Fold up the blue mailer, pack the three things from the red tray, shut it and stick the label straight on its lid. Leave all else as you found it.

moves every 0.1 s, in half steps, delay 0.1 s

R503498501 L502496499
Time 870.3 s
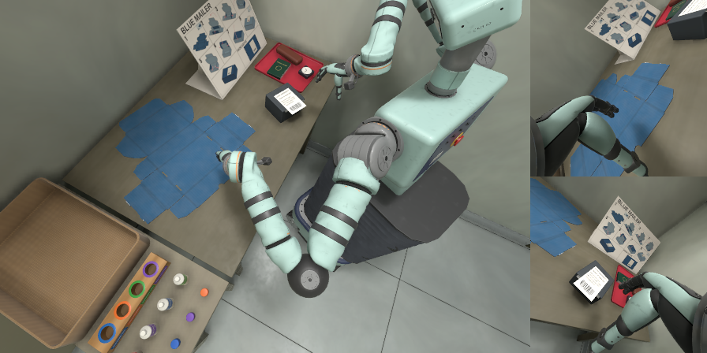C564 R564651404500600500439500579080t513490603i518589604m503590605e610582448 L484674338500600500561500421081t513510603i518411604m503411605e533642256

R503492498e503484493 L502490499e496484498
R503476498501500502500e511454481 L504476499501500502500e494452492
R505460497e518430473 L506460498e492430488
R505448497e522422471 L505448497e489422491
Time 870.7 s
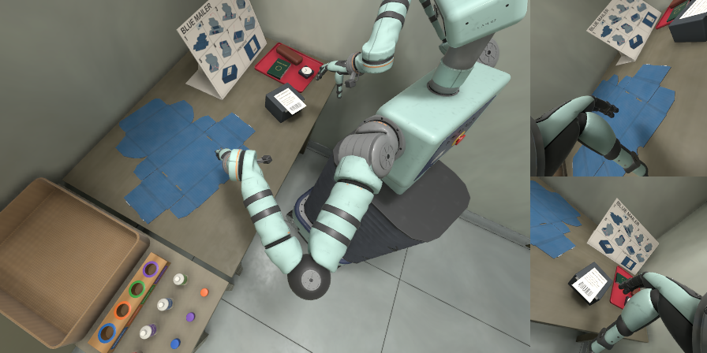C564 R564646404500600501439499579080t513490603i518589604m503590605e612573445 L484670338500600501561501421081t513510603i518411604m503411605e533633255

R504442499e524420472 L503442498e488418493
R503450501e519432478 L503450501e488428496
R501456502e514442481 L501454502e491436497
R501460502e511446481 L501458502e491440497
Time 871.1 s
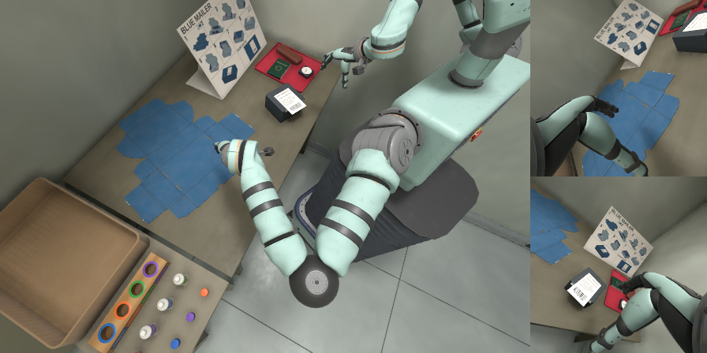C564 R564635404500600501439499579080t513490603i518589604m503590605e617556439 L484658338500600501561501421081t513510603i518411604m503411605e531616253

R501462502e511448481 L501460502e492444498
R503466501e508454483 L502466499e493450500
R504478502e502462484 L502478499e493456500
Re498480489 L503492501
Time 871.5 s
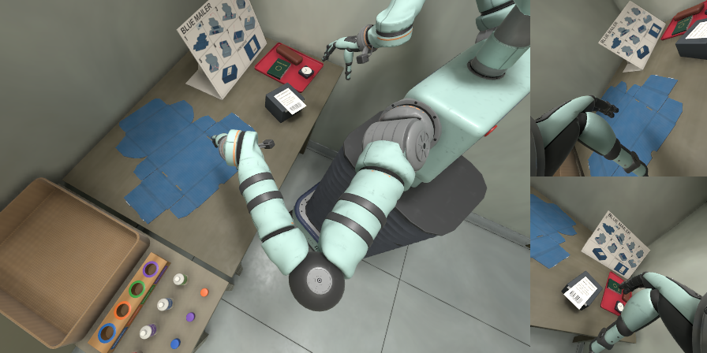C564 R564628404500600500439499579080t513490603i518589604m503590605e619546435 L483652338500600500561501421081t513510603i518411604m503411605e529604253

R503500501499500498500 L503498501499500498500
hold
hold
hold
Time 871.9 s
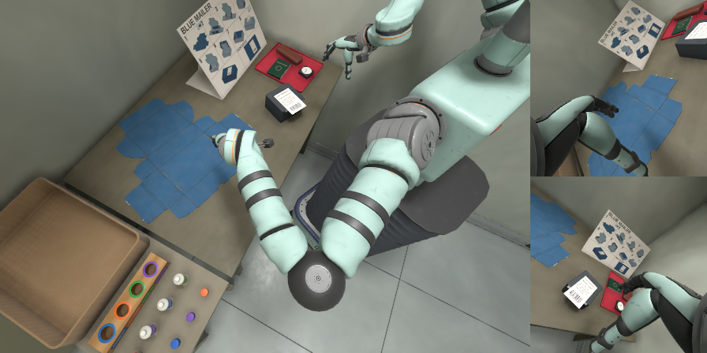C564 R564629404501600500439501579080t513490603i518589604m503590605e619546435 L483652338501600500561499421081t513510603i518411604m503411605e528603253

R503494498 B500502501
B500509507
B499520517
B498531527
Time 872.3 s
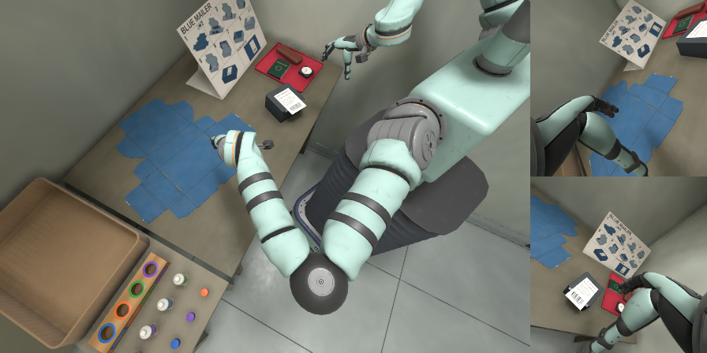C564 R560628401500600499437500578080t513490603i518589604m503590605e613545432 L482651333500600499563500422081t513510603i518411604m503411605e528604248

B497541535
B496550542
B496556547
B495560551
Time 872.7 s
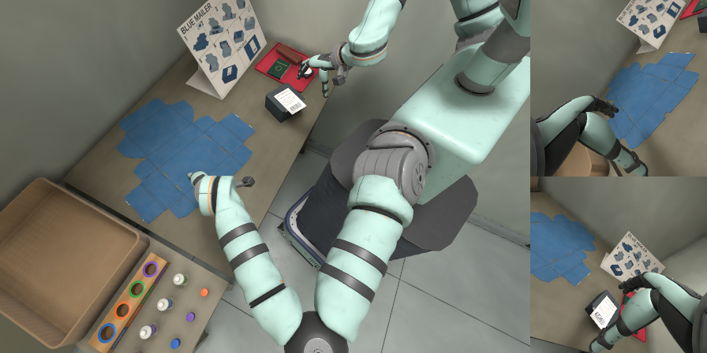C564 R534628372501600500426500567080t513490603i518589604m503590605e587545415 L466652294501600500574500432081t513510603i518411604m503411605e525604222

B495562553
B495561552
B495558550
B495554546
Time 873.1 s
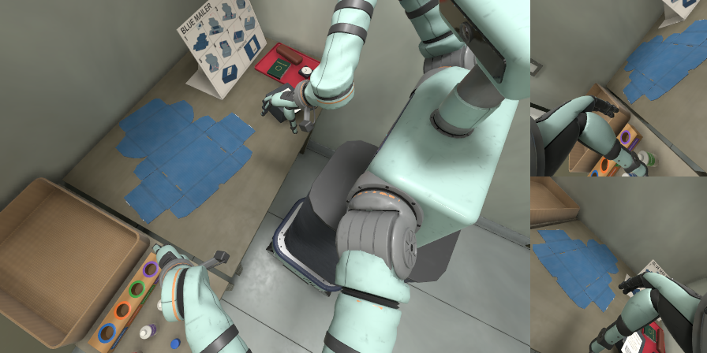C564 R513628343501600500417500556080t513490603i518589604m503590605e557545389 L457652255501600500583500444081t513510603i518411604m503411605e527604188

B496547540
B498537532
B499528524
R505498511498500501500 L504494509498500501500 B499517514
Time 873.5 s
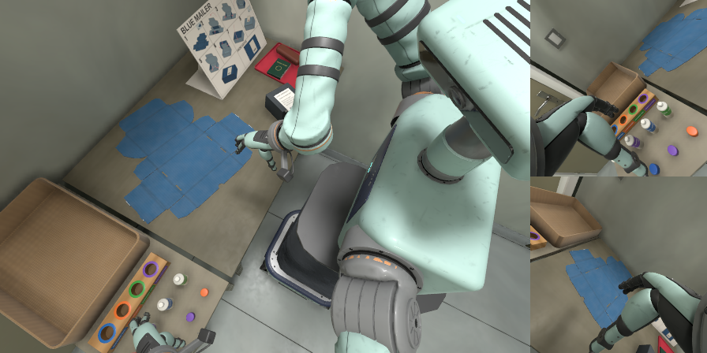C564 R501628319501600501412500548080t513490603i518589604m503590605e540545370 L455652226501600501588500452081t513510603i518411604m503411605e530603167

R506498508
hold
hold
hold
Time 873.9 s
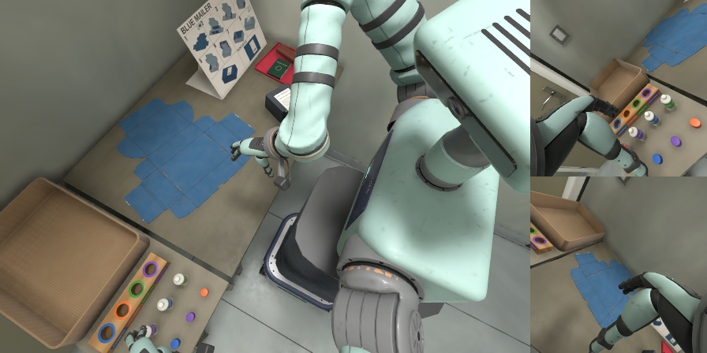C564 R501628318500600500412500547080t513490603i518589604m503590605e538545369 L455652225500600500588500453081t513510603i518411604m503411605e531603165

hold
hold
hold
hold
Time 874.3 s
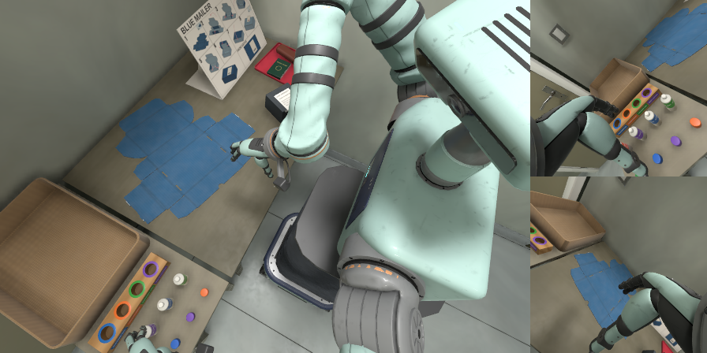C564 R501628317500600500412500547080t513490603i518589604m503590605e538545368 L454652224500600500588500453081t513510603i518411604m503411605e531604165

L505494504
hold
Rt501500500i500501500
Rt520513502i501508497m500504499
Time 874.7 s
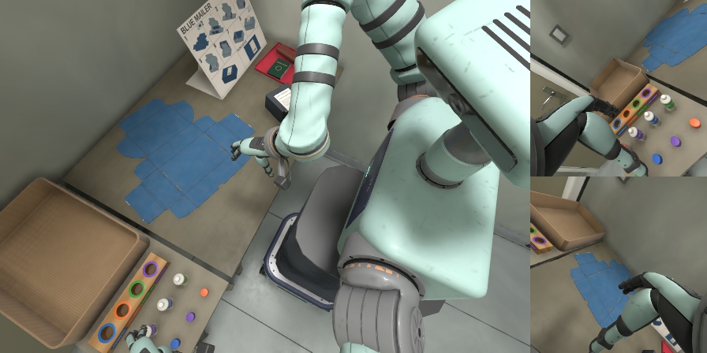C564 R501628318500600500412500547080t514490603i518589604m503590605e538545368 L455652224500600500588500453081t513510603i518411604m503411605e531604165

Rt544538495i502516491m500514497
Rt549562479i504529480m500530489
Rt526575463i504526479m500528487
Rt494565463i503516485m500520487
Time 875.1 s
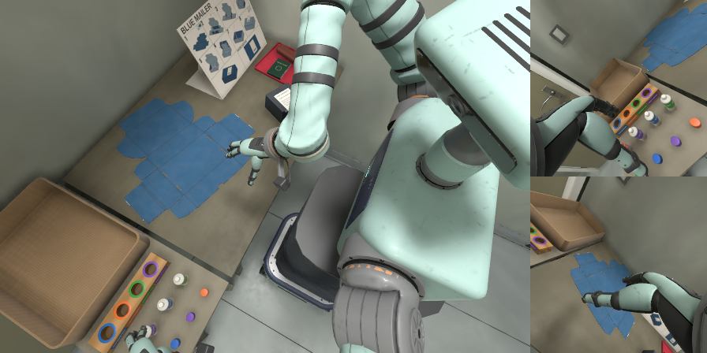C564 R501628317500600500412500547056t567546587i521614589m503616597e538545368 L455652224500600500588500453081t513510603i518411604m503411605e531604165

hold
Rt488516490m500506494
Rt494502501i501497502m500492506
Rt494494509i501489509m501448517
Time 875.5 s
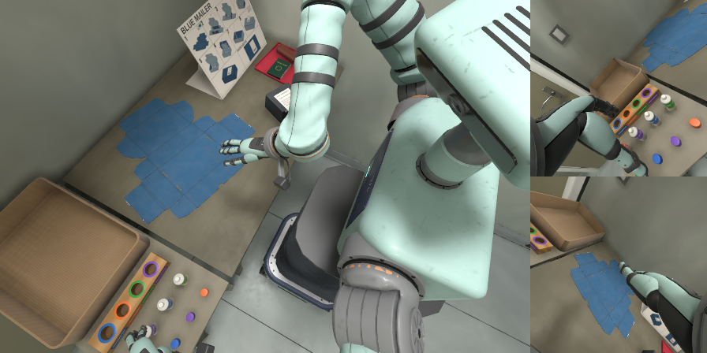C564 R501628317500600500412500547024t551584564i522616586m503624590e538545368 L455652224500600500588500453081t513510603i518411604m503411605e531604165

Rt488488513i502482513m501414494
Rt480486511i502485509m501423458
Rt482488507i501487506
Rt489493502i500494502
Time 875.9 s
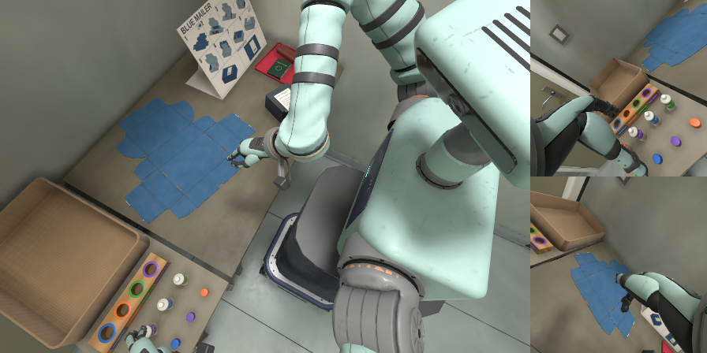C564 R501628317500600500412500547000t532570579i524594602m504534565e538545368 L455652224500600500588500453081t513510603i518411604m503411605e531604165

Rt495497501i500495501
Rt499497501i500501499m500500495
Rt500499500i501503498m500501496
R506500501499502498500t500499500
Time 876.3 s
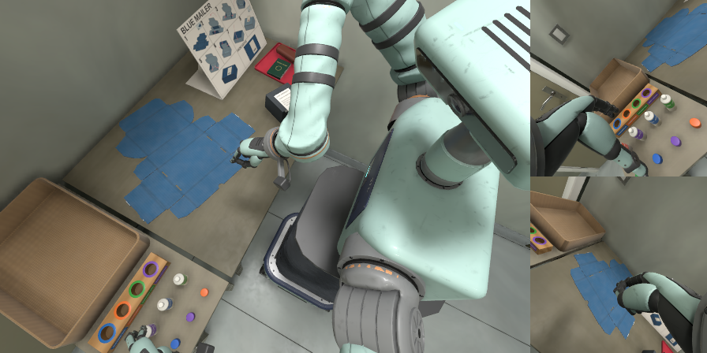C564 R501628317501600500412501547000t528566580i524588604m504534555e538545368 L455652224500600500588500453081t513510603i518411604m503411605e531604165

R511508498493506493500
R518516495488512486500i500504498e491516504
R526524492482520481500i500504498e490518507
R533530488477526472500e486528512
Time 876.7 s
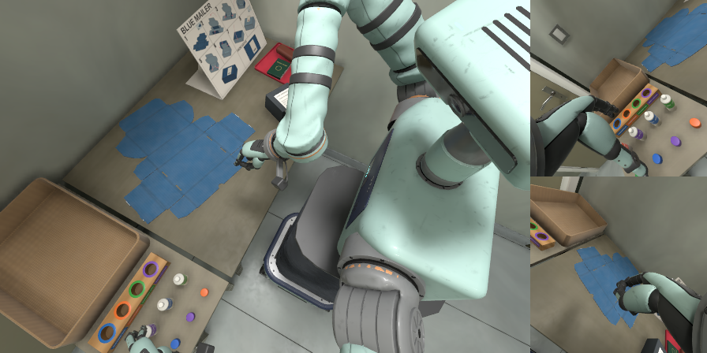C564 R506633315512599488419517556000t528566580i524589604m504534554e537548370 L455652224500600500588500453081t513510603i518411604m503411605e531604165

R540532481472532466500e483536518
R549532472468540459500e480546521
R555528463463546452500e481552525
R557522455462552446500i501503498e481556522
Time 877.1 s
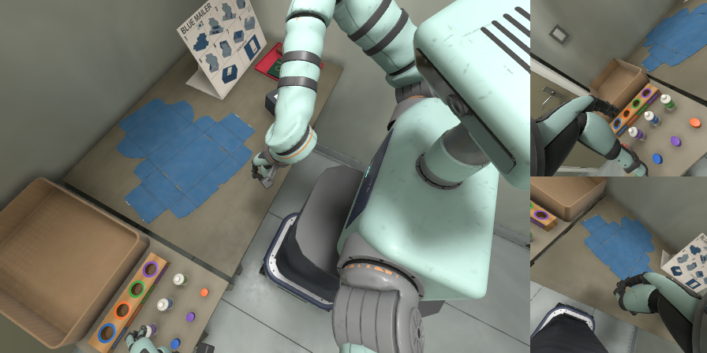C564 R515639309532586461446550568000t528566580i523589604m504534554e533558374 L455652224500600500588500453081t513510603i518411604m503411605e531604165

R558512447459558438500i501503498e483562526
R553496438459564431500i501503498e484576530
R544482432459570424500i500503498e488582532
R530466430458574415500i500504498e492588532
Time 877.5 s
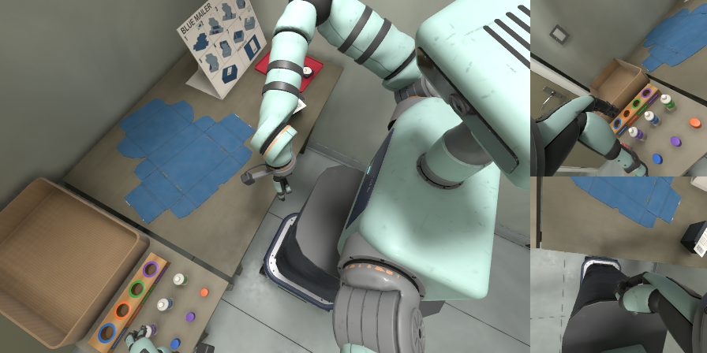C564 R527639293538549422514581557000t528566580i524589604m504534554e529573380 L455652224500600500588500453081t513510603i518411604m503411605e531604165

R509450431460576407500e497590528
R485440441461576398500e503598527
R457432454461576391500i501503498e512604528
R427432469459574388500i501503498e518606527
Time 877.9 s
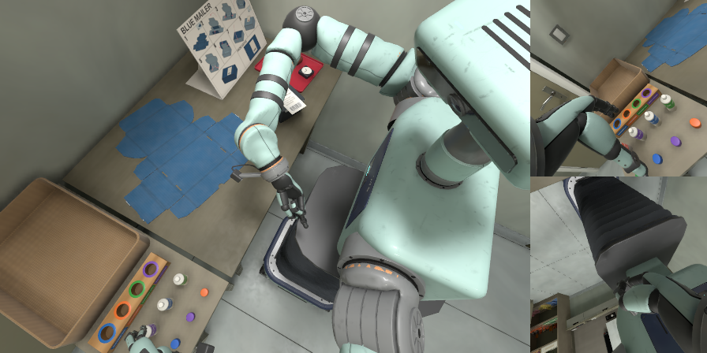C564 R522625279503504400588547505000t528566580i524589604m504534554e530593386 L455652224500600500588500453081t513510603i518411604m503411605e531603165

R392438493456574387500i501503498e525608524
R356450522452580392500i500503498e534608523
R324470560453588404500i500503498e546602522
R304502609461598416500i500503498e556598523
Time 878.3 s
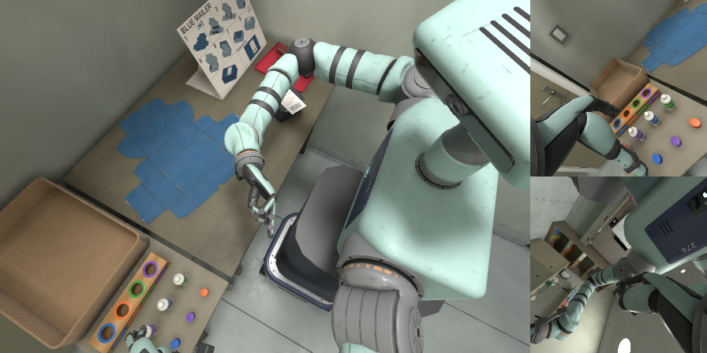C564 R482614287435497424569456442000t528566580i524589604m504534554e537615391 L455652224500600500588500453081t513510603i518411604m503411605e531604165

R311536650476602427500i501504498e560590522
R346568677492596433500e562578521
R388592690501582432500
R433610691504570430500e562562514
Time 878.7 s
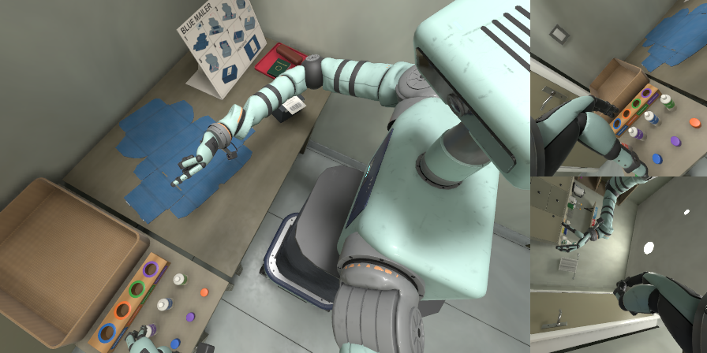C564 R450632327410538479491436423000t528566580i524589604m504534554e549629397 L455652224500600500588500453081t513510603i518411604m503411605e531603165

R474620688504558430500i500503498e564560510
R510624681501548430500i500503498e563552508
R539620666497538430500i500503498e562544507
R563612648493532435500i500503498e559536506
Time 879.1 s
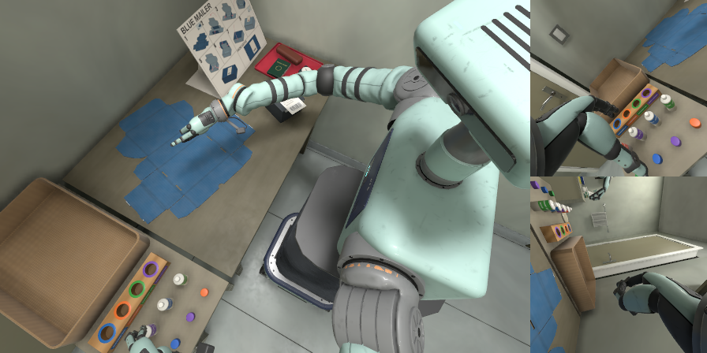C564 R453658362435576502442452434000t528566580i524589604m504534554e563640400 L455652224500600500588500453081t513510603i518411604m503411605e531604165

R578602631492526441500i500503498e556528508
R584586612489520447500i501503498e550520507
R586572594488516453500i501504498e545516506
R581556575491512461500e539512505
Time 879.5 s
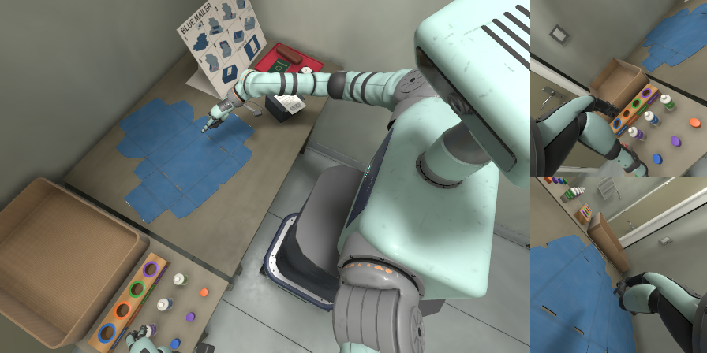C564 R471679386471596502418476448000t528566580i524589604m504534554e575645401 L455652224500600500588500453081t513510603i518411604m503411605e531603165

R573542559491510468500e532508505
R562530546492508474500e525504505
R547520531495504482500i500503498e518504502
R529512519498502489500i500503498e510502501
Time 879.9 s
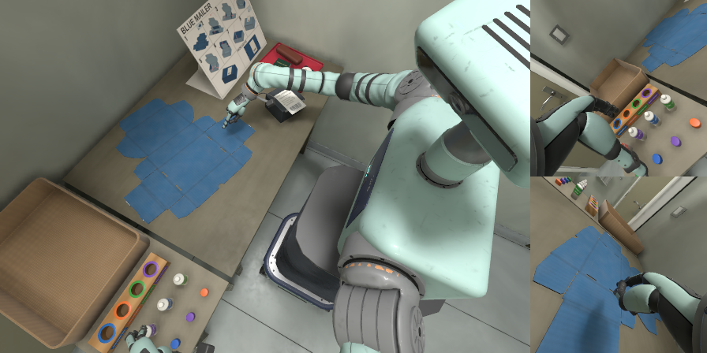C564 R485687396490599497412489454000t528566580i524589604m504534554e581646402 L455652224500600500588500453081t513510603i518411604m503411605e531604165

R514504510498502494500i500503498e503500501
Ri500503498
Ri501503498
Ri501503498
Ri501504498
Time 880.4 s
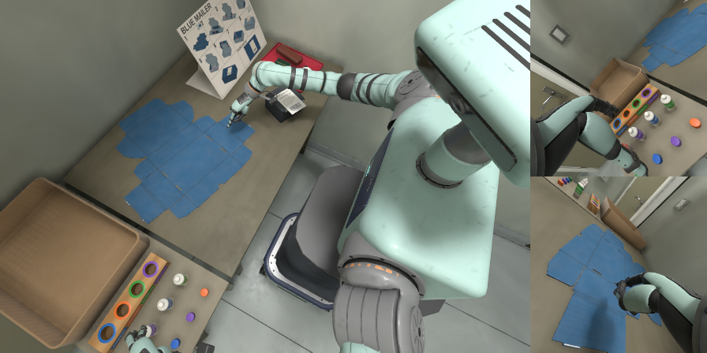C564 R487688398493600496411491455000t528566580i524589604m504534554e582647402 L455652224500600500588500453081t513510603i518411604m503411605e531604165

hold
R503496501
R504494499
Ri500503498
Ri500503498
Ri500503498
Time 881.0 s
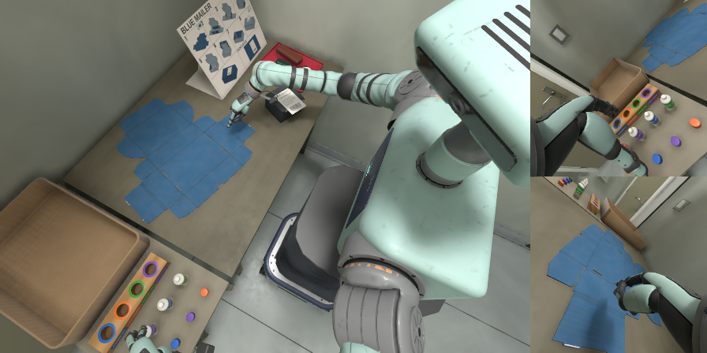C564 R487687397492600496411491455000t528566580i523589604m504534554e582646403 L455652224500600500588500453081t513510603i518411604m503411605e531604165

Ri500503498
Ri500503498
Ri501503498 Lt515493502i501494498m500497500
Ri501504498 Lt540468497i502483491m500486497
Lt550442483i503476485m500477493
Lt532425466i504474480m500471487
Lt500431462m500478487
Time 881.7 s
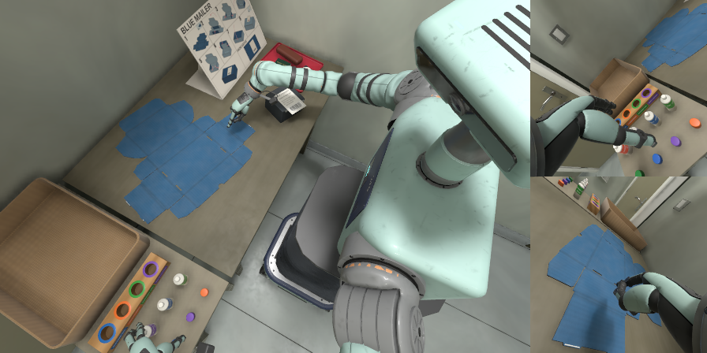C564 R487687397492600496411491455000t528566580i524589604m504534554e582646402 L455652224500600500588500453067t560472596i520393594m503392601e531604165

Ri500503498 Lt485455474i502492491
Ri500503498 Lt483478487i500498498m500492492
Ri500503498 Lt490494499i500504504m500502501
Ri501503498 Lt493504507i501512511m500542517
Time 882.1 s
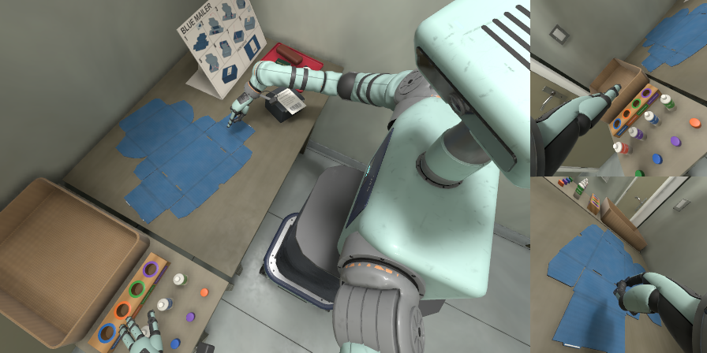C564 R487687397492600496411491455000t528566580i524589604m504534554e582646402 L455652224500600500588500453025t550415564i522381584m503374589e531604165

Ri501503498 Lt490511513i502515513m501583501
Ri501503498 Lt484516513i502518512m501582466
Ri500504498 Lt483513508m501550452
Lt487509504i500511505m500514463
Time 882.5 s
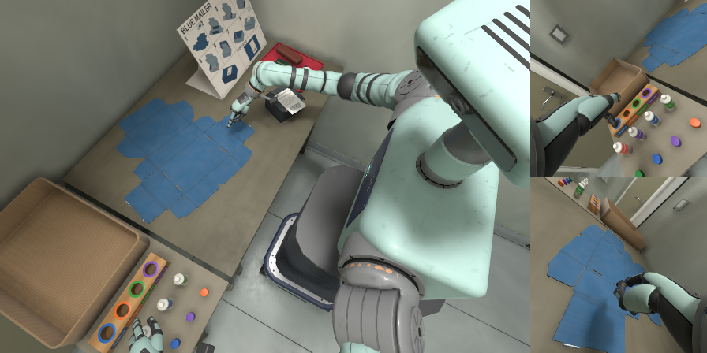C564 R487687397492600496411491455000t528566580i524589604m504534554e582646402 L455652224500600500588500453000t537427578i524399598m504462579e531604165

Lt494502499i500507503
Lt498503501m500499494
R503502501 L501498504t500502500
R503522501 L494506528500504500500m500500499
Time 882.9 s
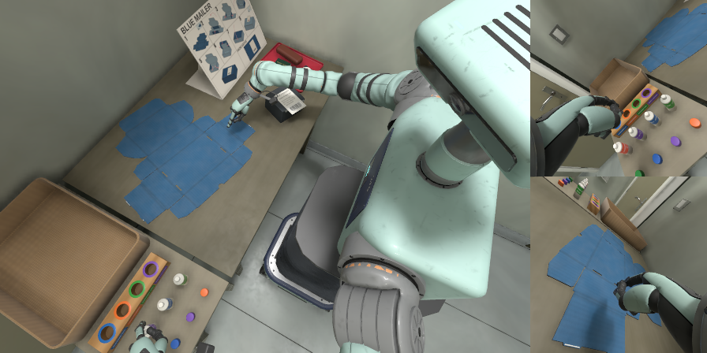C564 R487687398492600496411491455000t528566580i524589604m504534554e582647402 L455652224500600500588500453000t528433579i524407602m504466555e531603165

R503542501501498502500 L489516553501508502500t500501500
R501546502i501503498 L482524574501512502500
R501540502500500500500i501503498e496508491 L479530588501514502500e415492530
R502522499i501503498e496508491 L479530591502514503500e416510537
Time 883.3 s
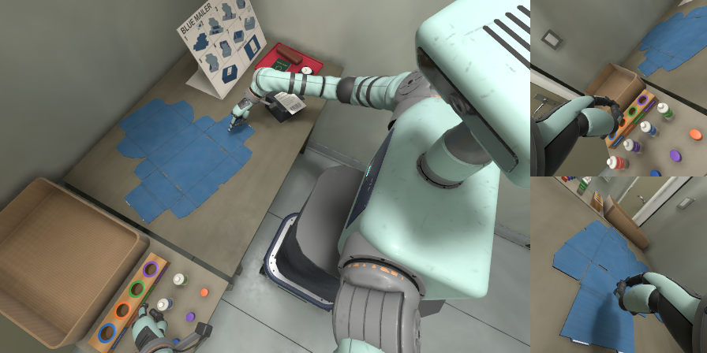C564 R487696398492600496412491454000t528566580i524589604m504534554e581649400 L451657237500600500585500447000t528434579i524408602m504466554e515601170

R503504501i500503498 L479528591504514502500e426538540
Ri500503498 L481528590504514502500e436570545
Ri500503498 L480530593504516502500e443588555
Ri500503498 L478530594504516502500e447590564
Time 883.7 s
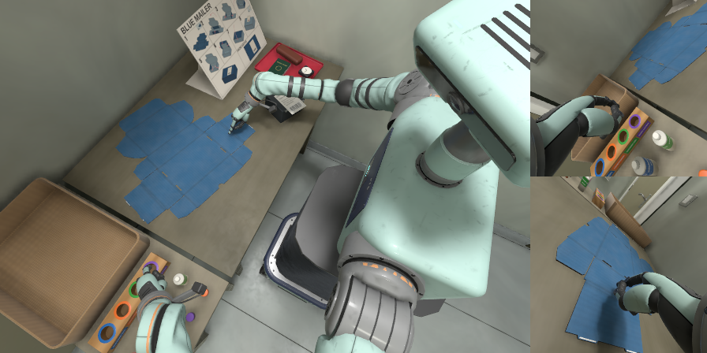C564 R487698398492600496412491454000t528566580i524589604m504534554e581650399 L445666260498600502578503437000t528434579i524408602m504466554e501614180

Ri501504498 L479530595502516503500
L479530595502516503500
L479530595502516503500
L479530595502514503500
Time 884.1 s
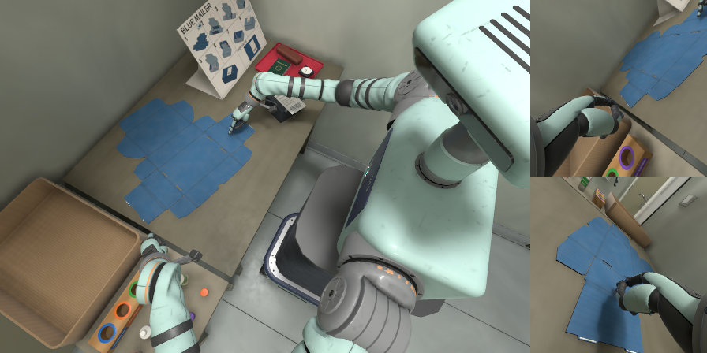C564 R487698398492600496412491454000t528566580i524589604m504534554e581650399 L440673281497600503570504429000t528434579i524408602m504466554e490630196

Ri500503498 L480530593504514502500
Ri500503498 L480530593504516502500
Ri500503498 L478530594502516503500
Ri500503498 L478530594502514503500
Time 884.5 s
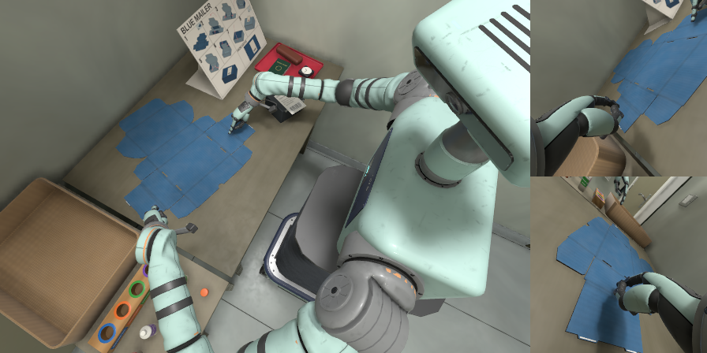C564 R487698398492600496412491454000t528566580i524589604m504534554e581650399 L435680299497600505562506422000t528434579i524408602m504466554e484638215

Ri500503498 L481534590502514503500
Ri501503498 L484546578502512503500
Ri501504498 L488556561504510502500
L496556534
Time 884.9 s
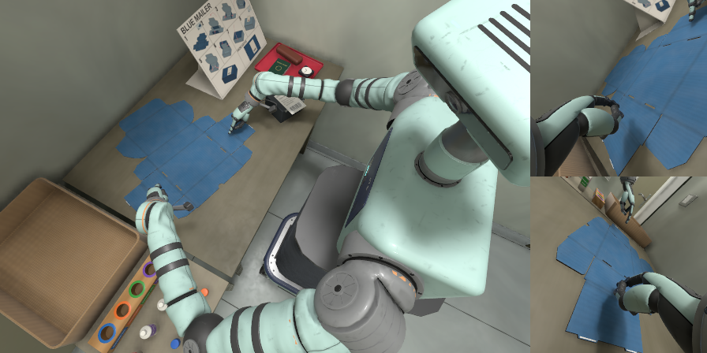C564 R487698398492600496412491454000t528566580i524589604m504534554e582650399 L430690317496600506554508416000t528434579i524408602m504466554e481642233

L501548509
L502528499
Ri500503498
Ri500503498 L502498499
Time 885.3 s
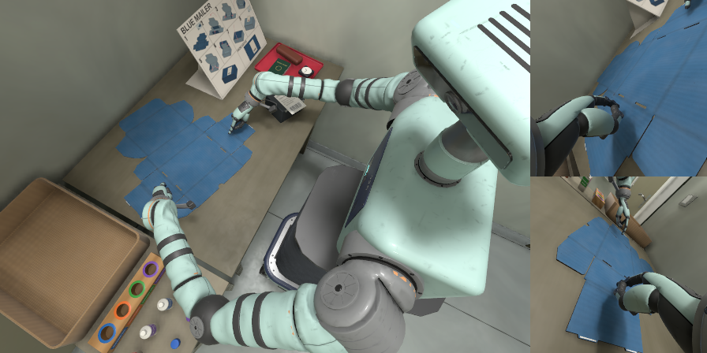C564 R487698398492600496412491454000t528566580i524589604m504534554e582650399 L429698319495600507553509416000t528434579i524408602m504466554e483645236

Ri500503498
Ri500503498
Ri501503498
Ri501503498 L503494498
Ri501504498
hold
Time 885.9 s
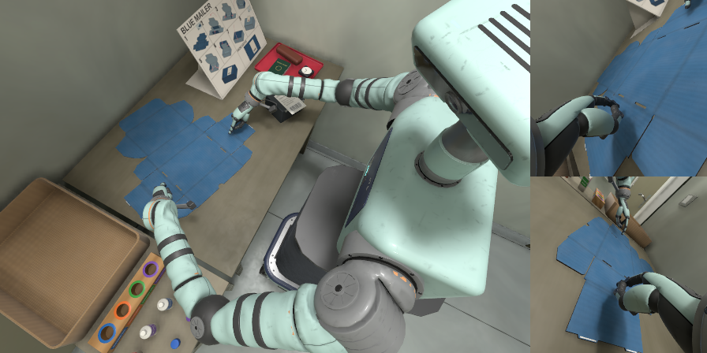C564 R487698398492600496412491454000t528566580i524589604m504534554e582650399 L430698319495600508553509416000t528434579i524408602m504466554e483645235

L502496499
Ri500503498
Ri500503498
R502500499i500503498 L502498499
R502504499i500503498 L502504499
R502508499i501503498 L502508499
R502508499i501503498 L502508499
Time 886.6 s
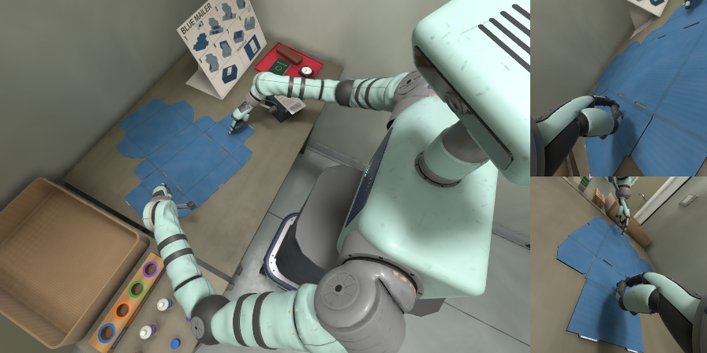C564 R487699398492600496412491454000t528566580i524589604m504534554e581651398 L429699319495600508553509416000t528434579i524408602m504466554e483645236

R501508497i501504498 L502508499
R501508497 L503508498
R502506499 L503508498
R503506501 L502508499
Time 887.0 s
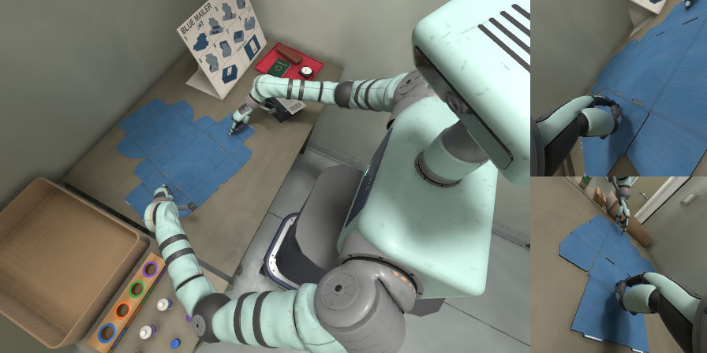C564 R487702398492600496412491454000t528566580i524589604m504534554e581651397 L430702319495600508553509416000t528434579i524408602m504466554e484646236

R502508499i500503498 L503508501
R502496499i500503498 L502496499
Ri500503497
hold
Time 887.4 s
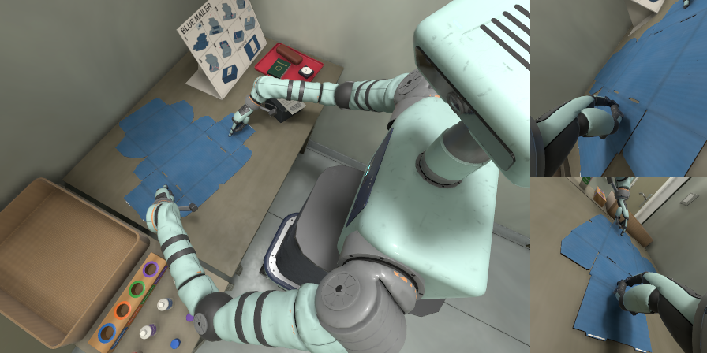C564 R487702398492600496412491454000t528566580i524590604m504534554e581651397 L430702319495600508553509416000t528434579i524408602m504466554e484646237

Ri500502497
hold
Ri500500501
Ri500499501
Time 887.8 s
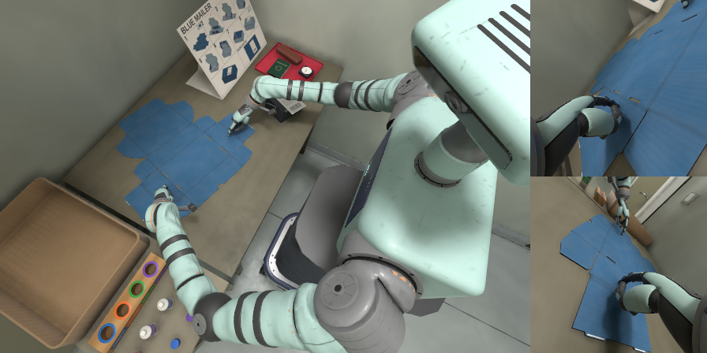C564 R487702398492600496412491454000t528566580i524593601m504534554e581651397 L430702319495600508553509416000t528434579i524408602m504466554e484646236

R502500499i500499501 L503500501
R502504499 L503504501
R502504499 L502504499
R502506499 L501506497
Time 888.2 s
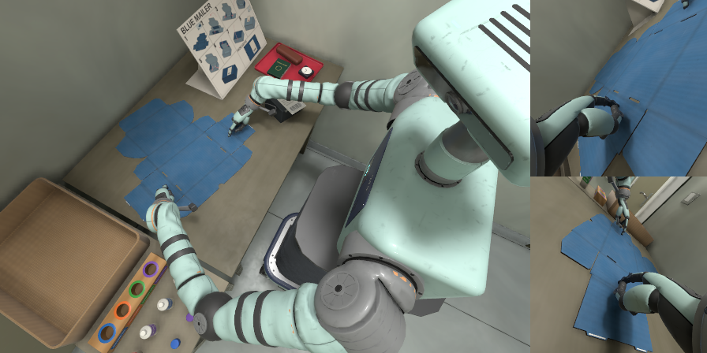C564 R487703398492600496412491454000t528566580i524593601m504534554e581652397 L430703319495600508553509416000t528434579i524407601m504466554e484646237

hold
Ri500498501 L502504499
R499504498 Li500502501
L500504500497500499500
Ri500497501
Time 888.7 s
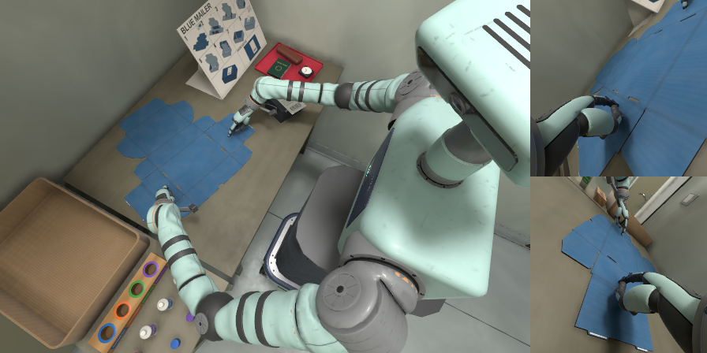C564 R487703398491599495412490454000t528566580i524594601m504534554e581652397 L430704319495600508553510416000t528434579i525406601m504466554e484646237

Li499503502
R501506497
R502508499i500497502 L502508499
R505510497i500496502 L505508497i500502501
R508508494 L512508492i500502501
R517508489i501496501 L522508486
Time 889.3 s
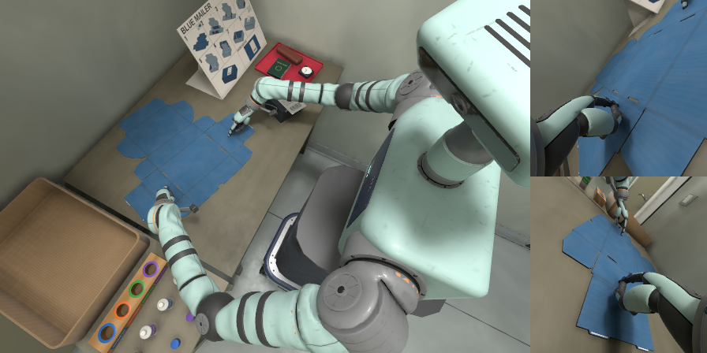C564 R488704398490599495412489454000t528566580i523595601m504534554e582652397 L430704319494599509553510416000t528434579i523404601m504466554e485647236

R529508483i502495502 L536506478
R542506477i502494502 L550504471i502508503
R550506474i503492503 L560502465i502510504
R556506472 L570502461i502511504
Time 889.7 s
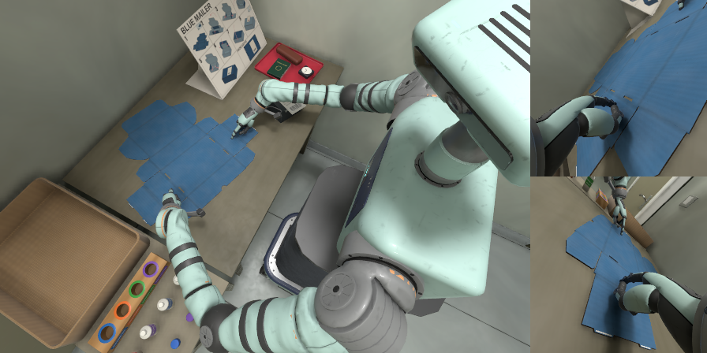C564 R494704394490599495412489455000t528566580i523597600m504534554e591654397 L438704314494599509554510416000t528434579i523401600m504466554e490650226

R559506470i502490503 L577504456i502511504
R564506467i501490504 L582506453i502511504
R568506465i501489504 L585506451i501511503
R569508463 L587506450i500512503
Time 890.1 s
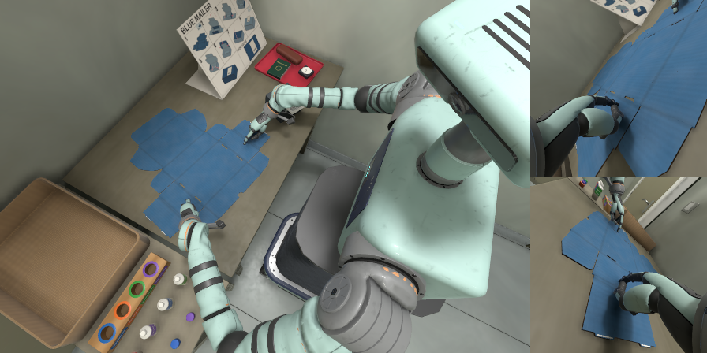C564 R507704387490599495412489455000t528566580i525595601m504534554e605655396 L455704305494599509553511416000t528434579i525405601m504466554e500654212

R569508463i500489503e564502484 L588506448
R572508464e564502481 L590508447i499510503
R569508463i500488503e563496482 L588508448i498509503
R566508466i500488504e558494483 L583508452
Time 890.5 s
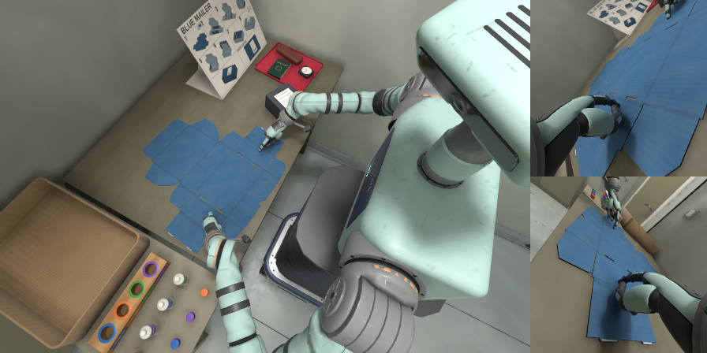C564 R522704380490599495412489455000t528566580i525594601m504534554e619654393 L474704294494599510553511416000t528434579i526408601m504466554e514654199

R564508467i500489504e556492480 L580508454i497511503
R561508469i499488504 L575508457
R553508472 L569506459i498511504
R547508476i499487504 L560508465i499512504
